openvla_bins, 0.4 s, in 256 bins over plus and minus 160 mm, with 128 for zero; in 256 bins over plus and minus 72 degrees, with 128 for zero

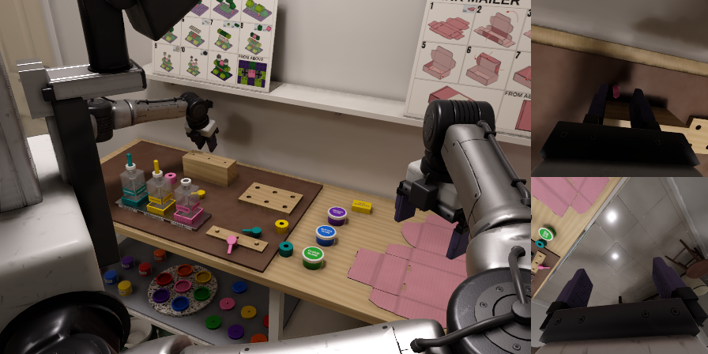R 258 81 659, -1 86 50, 50 44 -74, 94. L -199 -110 1440, 15 63 76, 91 22 -36, 36. Base. Camera 728, 1 -86 -51

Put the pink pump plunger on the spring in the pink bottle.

128 128 128 128 128 128 255 127 131 131 123 127 130 97 128 128 128
